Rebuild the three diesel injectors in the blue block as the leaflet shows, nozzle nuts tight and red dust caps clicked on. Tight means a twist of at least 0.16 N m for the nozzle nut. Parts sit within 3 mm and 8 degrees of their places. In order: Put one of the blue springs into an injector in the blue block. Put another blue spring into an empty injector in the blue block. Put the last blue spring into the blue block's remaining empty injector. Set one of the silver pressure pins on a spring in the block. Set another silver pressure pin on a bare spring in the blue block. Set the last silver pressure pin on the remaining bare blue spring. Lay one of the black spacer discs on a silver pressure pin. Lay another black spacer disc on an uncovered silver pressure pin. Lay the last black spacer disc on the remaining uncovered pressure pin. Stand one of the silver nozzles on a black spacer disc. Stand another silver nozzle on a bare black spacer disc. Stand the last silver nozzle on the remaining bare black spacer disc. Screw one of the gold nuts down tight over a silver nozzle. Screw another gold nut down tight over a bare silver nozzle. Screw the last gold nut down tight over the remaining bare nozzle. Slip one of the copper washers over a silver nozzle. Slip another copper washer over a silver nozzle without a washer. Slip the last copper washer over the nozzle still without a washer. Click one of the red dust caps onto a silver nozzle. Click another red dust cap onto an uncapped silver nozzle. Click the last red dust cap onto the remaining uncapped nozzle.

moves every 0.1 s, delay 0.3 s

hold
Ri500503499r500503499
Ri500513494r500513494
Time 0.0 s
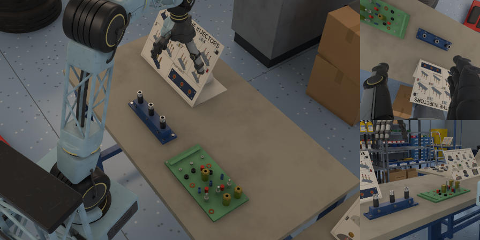C548 R500771566501600500418500558152t500408676i530590678m500590678r470590678e453661468

Ri500520490r500520490
Ri500527483r500527483
Ri500521485r500521485
Ri500513489r500513489
Ri500507494r500507494
hold
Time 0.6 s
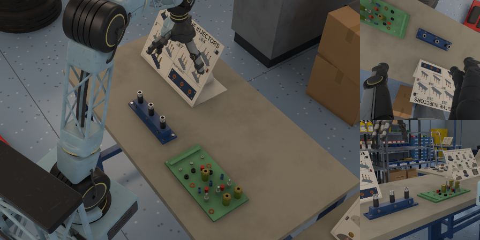C548 R500771566501600501418500558152t500407676i530611668m500590678r470611668e453661468

hold
R500502499500498500500t500504500m500497500
R501505498500495500500t500507500m500493500
R504510491500493500500t500510500m500490500
R508515480500492500500t500510499m500490499
R510519473500492501500t500509499m500490499
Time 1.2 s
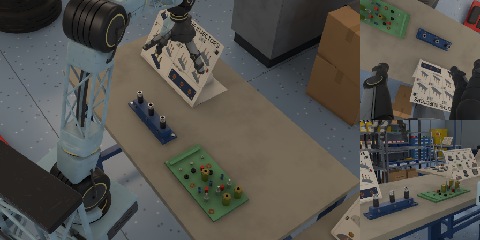C548 R500771566501600501418500557152t500408676i530625656m500589678r470625656e453661468

R510521472501492501500t500508500m500490500
R511522473500492500500t500507500m500490500
R511522473500491500500t500506500m500490500
R511522473500491500500t500507500m500489500
R510522473500492500500t500507500m500489500
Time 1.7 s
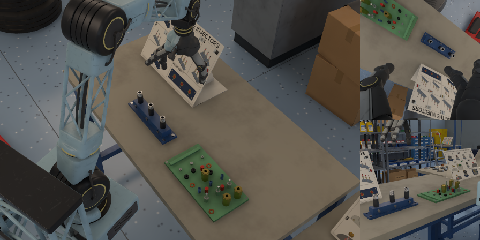C548 R504779556500600501411499545126t500423676i530625657m500573678r470625657e453660465

R510522473500492500500t500508499m500489500
R510522473500492500500t500509499m500489500
R510523473500491500500t500509500m500489498
R511523473500491500500t500509500m500488492
R510522473500492500500t500509500m500488487
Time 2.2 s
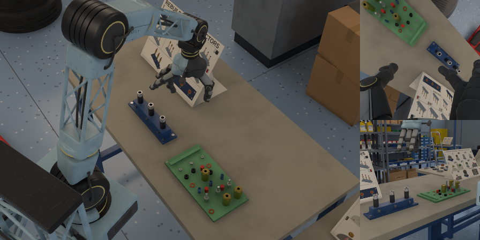C548 R510791542500600501405499530100t500433676i530625657m500556678r470625657e455660462

R511522473500492500500t500509500m500490485
R510522473500492500500t500509499m500491490
R511523473500491500500t500510494m500491495
R510523473499491500500t500511489m500490499
R510522473499492500500t500511485m500489500
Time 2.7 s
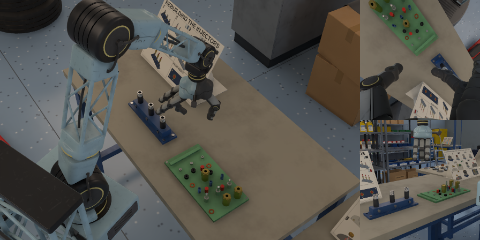C548 R516803528499600501401499514068t500445676i530625657m500536665r470625657e458660460

R510522474500492500500t500510487m500489500
R510523473500491500500t500510492m500495500
R510523473500491500500t500508497m500496500
R511522473500492500500t500506500
R510522473500492500500t500505501
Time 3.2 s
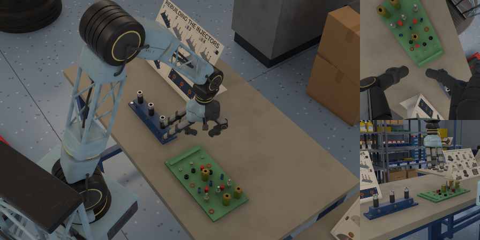C548 R521815514498600500400498498035t500463661i530625657m500521660r470625657e465662459

R511522473500492500500t500506501
R510522474499492500500t500506500
R509520476499493500500t500506500
R507517480500496500500t500505500
R506512485500498499500t500500499m500499500
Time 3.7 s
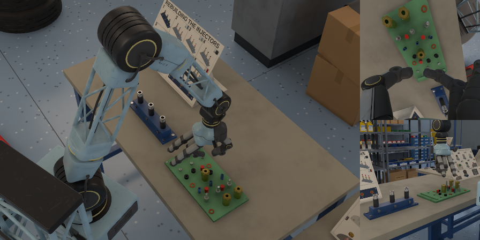C548 R526826501498600500401498484022t500472658i530625657m500518660r470625657e475665457

R504508490t500502499i500498502m500495498r500498502
R501504495t500501500i500500501m500499500r500500501
R500502498t500501500m500499499
R500500499t500502500m500502500
Rt500502500m500502500
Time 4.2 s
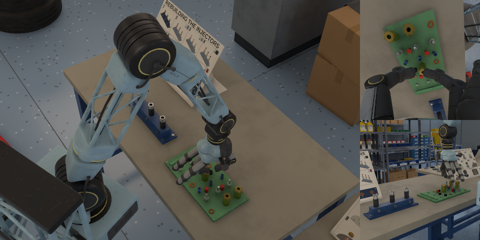C548 R531835490498600500403498475015t500478658i530625657m500516660r470625657e482668455

Ri500501499r500501499
R500500500
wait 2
R500502500
R500511499
R500521497
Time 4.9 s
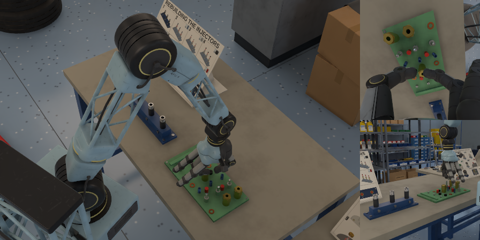C548 R531836489498600499403498475013t500480658i530623658m500517660r470623658e482668455

R500525497e524513502
R500524499e523513502
R499518499
R499513500
R500507500
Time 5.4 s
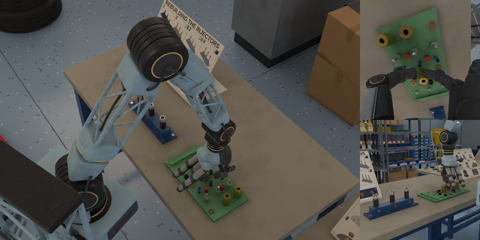C548 R531844489498600499403498475013t500480658i530623658m500517660r470623658e489672457

hold
R500501500
hold
hold
hold
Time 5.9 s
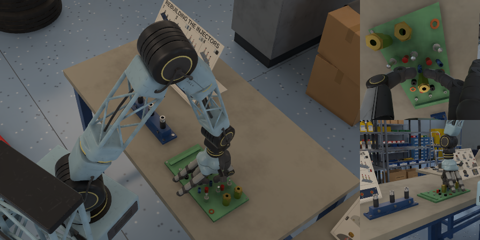C548 R531849489498600500403498475013t500480658i530623658m500517660r470623658e495675458

hold
Rt500503500m500497500
Rt500505500m500496500
Rm500496500
Rt500504500m500496500
Rt500504500m500496500
Rt500504500m500496500
Rt500500499i500501499m500498499r500501499
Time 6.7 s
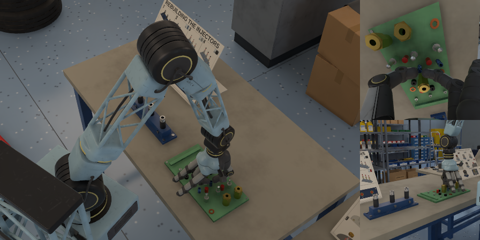C548 R530849489498600500403498475006t500484658i530623658m500514660r470623658e495675458

Rt500501498i500497502m500496497r500497502
Ri500495504r500495504
Rt500503498i500495504m500495498r500495504
Ri500498502r500498502
hold
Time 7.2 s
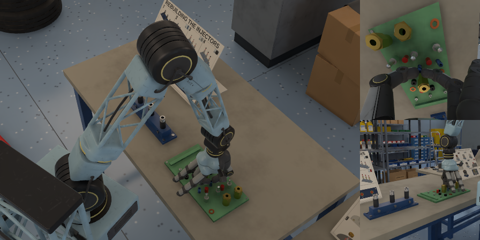C548 R531849489498600500403498475003t500486658i530623659m500512660r470623659e495675458

hold
R500486501i500499500r500499500
R498471503
R493457510i500498502r500498502
R486453519i500494504r500494504
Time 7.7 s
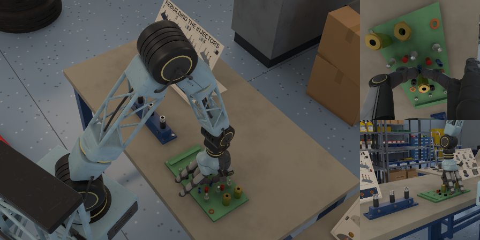C548 R530849489498600500403498475003t500485658i530615665m500512660r470615665e495675458

R479458531
R472468540i500498501r500498501
R468480547i500498501r500498501
R466488549
R465493550
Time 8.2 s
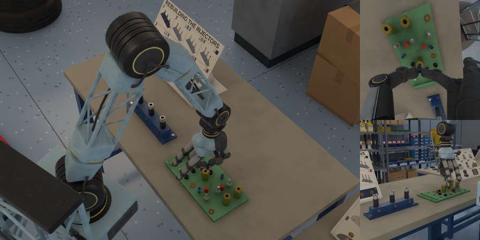C548 R527831494499600500403499475003t500485658i530610669m500512660r470610669e476665454

R464496549i500498501r500498501
R464497550501500500500
R465497550
R465497550
R466498550500500500500
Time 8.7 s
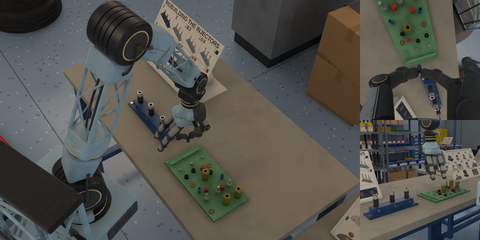C548 R507823521499600499403498476003t500485658i530607670m500512660r470607670e468663462

R465498549
R465497549
R465497549501500500500
R466497550e493509529
R465498550
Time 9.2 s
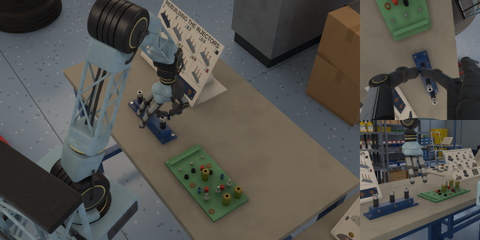C548 R489821548499600499403499476003t500485658i530605671m500512660r470605671e466666475

R465498549
R468498546501499499500
R471499542
R478504531
R486510519
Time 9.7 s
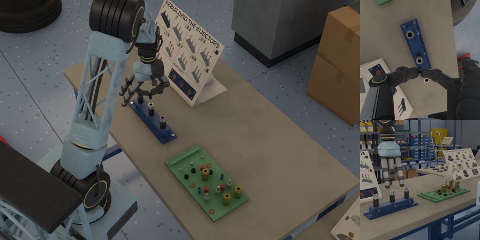C548 R470820574499600499403499476003t500485658i530605671m500512660r470605671e463671490

R494510508
R499507502
hold
hold
R500500500
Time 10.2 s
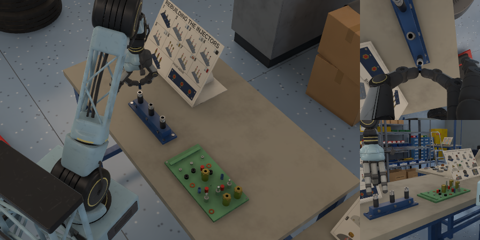C548 R460823588500600500403500475003t500485658i530605671m500512660r470605671e462677502

hold
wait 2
R500501500
R499503500500500501500
R499505500
R499506500500500501500
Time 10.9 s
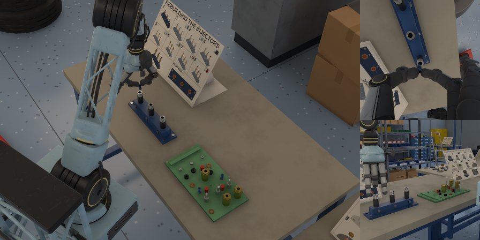C548 R460824588500600500403500475003t500485658i530605671m500512660r470605671e462677502

R499506500
R499505500500500501500
R500505500
R500506500
R500506500
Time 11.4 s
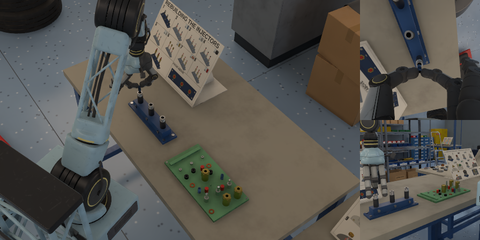C548 R459826588499600500403499475003t500485658i530605671m500512660r470605671e463678503

R500506500
R500506500
R500506500
R500505500
R500505499
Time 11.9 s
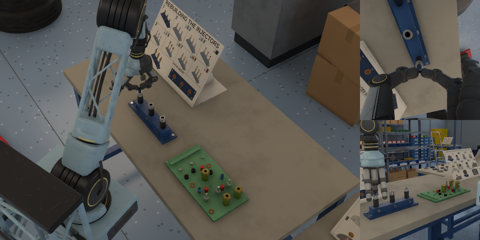C548 R459829588498600500403498475003t500485658i530605671m500512660r470605671e464680505

R500506500
R500506500
hold
hold
hold
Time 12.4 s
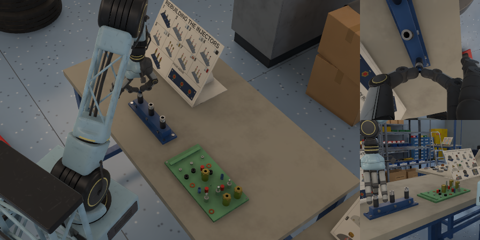C548 R459832588498600500403498475003t500485658i530605671m500512660r470605671e464681507

R500500500500501500500t500501500m500498499
R500500500500502500500t500501500m500499500
Rt500499500m500501500
R500500500500501500500
R500500500500502500500t500498500m500502500
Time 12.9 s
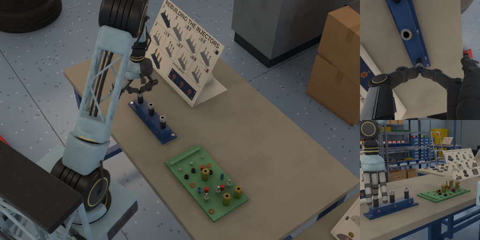C548 R459833588498600500403498476003t500485658i530605671m500512660r470605671e465681507

R500498499500502500500t500496500i500509494m500505500r500509494
R503488496500504500500i500514490r500514490
R507480491500507500500i500514490r500514490
R517484481500515500500i500510492r500510492
R526496471500523500500i500506495r500506495
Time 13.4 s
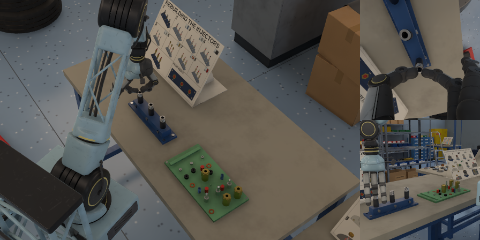C548 R459833588498600500402498479007t500483658i530607670m500514660r470607670e464681507

R531502466500527500500i500504497r500504497
R531502464500528500500
R531502465500528500500
R531502465499527500500
R531503465499527500500
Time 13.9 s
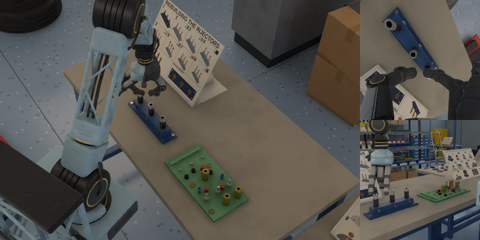C548 R469828577498600501401498510013t500481658i530624658m500517660r470624658e463675497

R531502465499527500500
R531502465499527500500
R531503465500528500500
R531503465500528499500
R531502464499527499500
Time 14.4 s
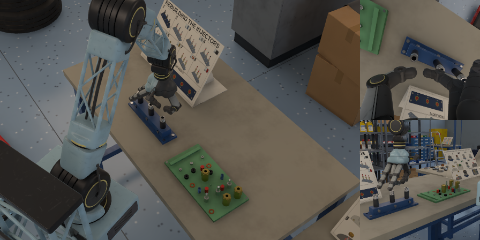C548 R486829559498600502418498557013t500481658i530624657m500517660r470624657e464671488

R530502465499527500500
R531502465499527500500e502498493
R531503465499527500500e503498495
R530503465500527500500
R531503465500528499500
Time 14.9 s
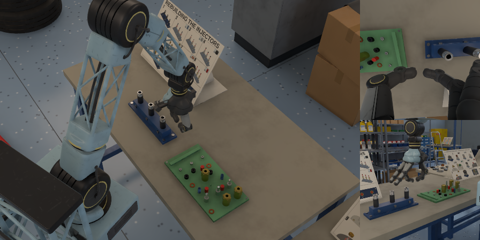C548 R502831540499600502457497590013t500481658i530624657m500517660r470624657e465668482

R531503465499528499500
R530502465499527500500
R531502465499527500500
R532503464500527500500
R530503466500527499500
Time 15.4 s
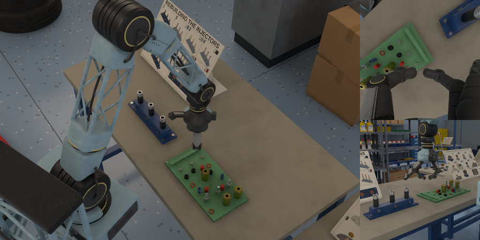C548 R519832522500600503506497600013t500481658i530624657m500517660r470624657e468668478

R528504468499526499500
R526506471499523500500
R520513477500514500500
R514516484500505499500
R506514492
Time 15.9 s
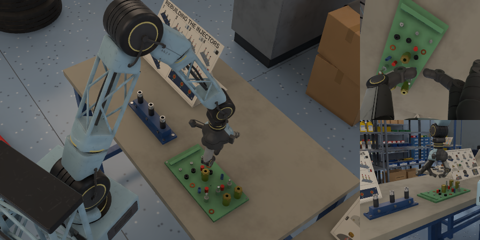C548 R535834503501600502553498585013t500481658i530624657m500517660r470624657e474669476

R502508498
hold
R500501500500500500500
hold
hold
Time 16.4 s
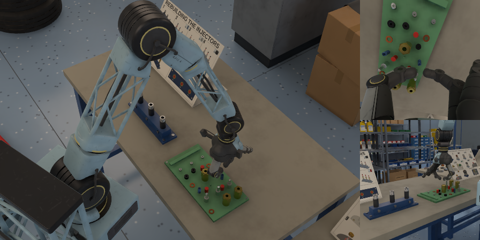C548 R541840496501600502564498577013t500481658i530624657m500517660r470624657e482673476

hold
R501507500
R501515500
R501518500
R500516500
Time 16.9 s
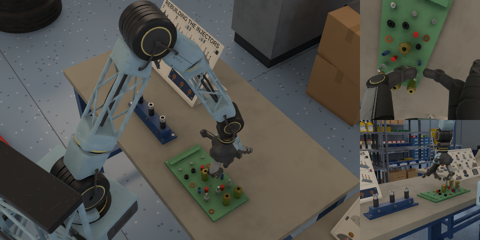C548 R541840496501600502564498577013t500481658i530624657m500517660r470624657e482673477

R500512500
R500508500
R500504500
R500502500
R500501500
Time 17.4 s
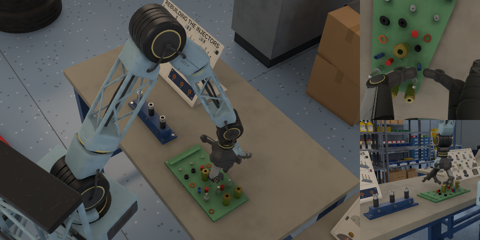C548 R541848496501600502564498577013t500481658i530624657m500517660r470624657e489677479

hold
hold
hold
hold
Rt500504500m500496500
Rt500505500m500495500
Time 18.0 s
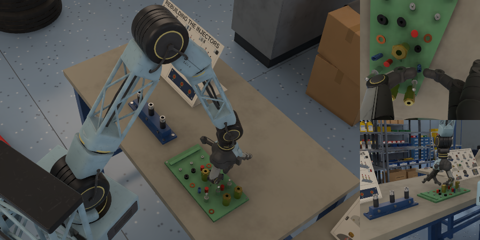C548 R542850496501600502564498577013t500481658i530624657m500517660r470624657e490678479

Rt500505500m500495500
Rt500504500m500495500
Rt500499500m500498500
Rt500501499i500499501m500497498r500499501
Rt500502498i500496504m500496497r500496504
Rt500503498i500493506m500496498r500493506
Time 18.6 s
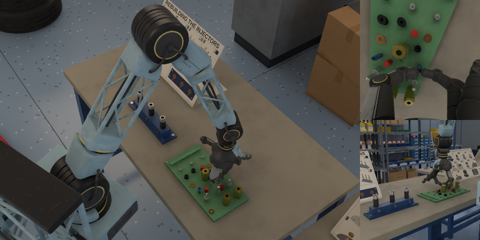C548 R542849496501600502564498577004t500485659i530624657m500512661r470624657e489678479

Ri500493506r500493506
Ri500494505r500494505
hold
hold
R498488502
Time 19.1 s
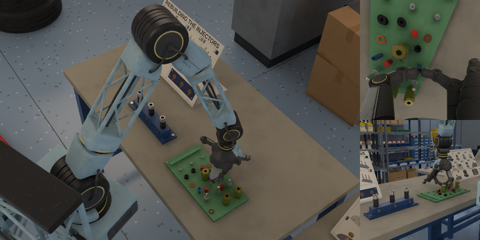C548 R542849496501600502564498577003t500485658i530618663m500512660r470618663e489678479

R493476507
R480474521
R468480535
R462484544499500500500
R459485544
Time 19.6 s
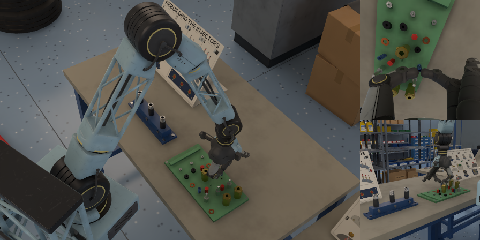C548 R539843498502600502564497577003t500485658i530615665m500511660r470615665e485675478

R459485543
R460486543e467494511
R461486543
R460486544
R460485543
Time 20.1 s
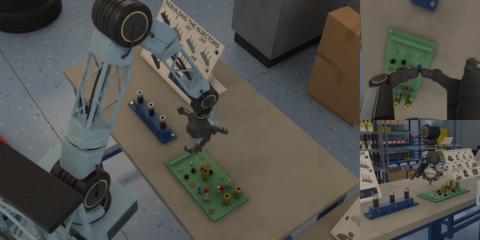C548 R521836518502600501564498577003t500485658i530615665m500511660r470615665e467669484

R460485543
R460486543
R461486544
R461485543
R461486543
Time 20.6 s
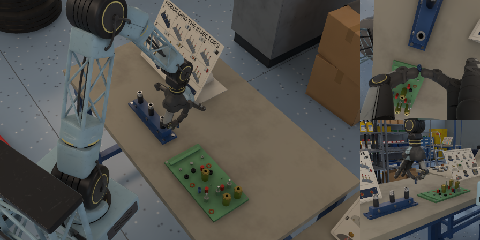C548 R498827543502600501564498577003t500485658i530615665m500511660r470615665e451667488

R462489541
R466495536
R477506525
R488514514
R496514506
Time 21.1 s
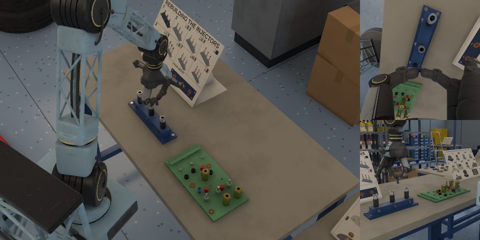C548 R477820566502600501564498577003t500485658i530615665m500511660r470615665e441668492

R499508501
R500503499
hold
hold
R500500500
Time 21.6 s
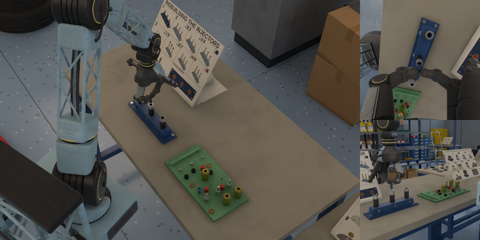C548 R472825571501600501564498577003t500485658i530615665m500511660r470615665e439671499

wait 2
R500501500
R501504499
R501506499
R501506500501500499500
R500505500
R500505500
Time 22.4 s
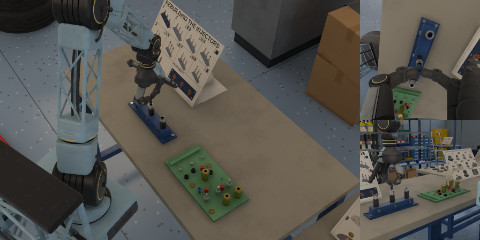C548 R472826571501600502564498577003t500485658i530615665m500511660r470615665e440671500

R500506500
R500506500
R500506499
R500505499
R500506500
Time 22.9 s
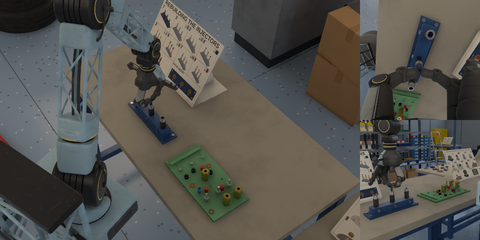C548 R472830571502600503564497577003t500485658i530615665m500512660r470615665e440672501

R500506500
R500506500
R500504500
hold
hold
